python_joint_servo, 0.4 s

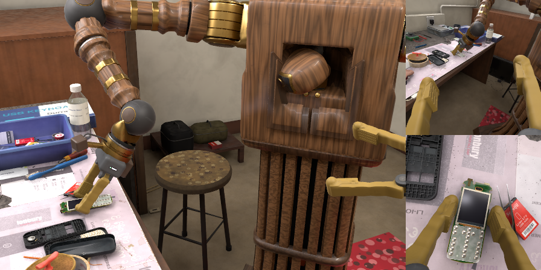R joints 111 61 36 124 -139 -74 -52, 425 -408 19, 39 -46 -80, -76 -65 0, 42. L joints 125 18 8 90 -122 86 -121, 461 103 231, -23 -97 -11, -91 17 37, 100. Torso joints 318. Camera 1054 120 521, -84 -34 -41, -38 93 0
right.servo_j([1.933, 1.068, 0.636, 2.165, -2.425, -1.293, -0.905])
right.gripper.move(0.042)
left.servo_j([2.184, 0.310, 0.132, 1.571, -2.136, 1.495, -2.109])
left.gripper.move(0.100)
torso.move(0.318)

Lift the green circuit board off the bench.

right.servo_j([1.935, 1.070, 0.635, 2.166, -2.424, -1.293, -0.907])
right.gripper.move(0.032)
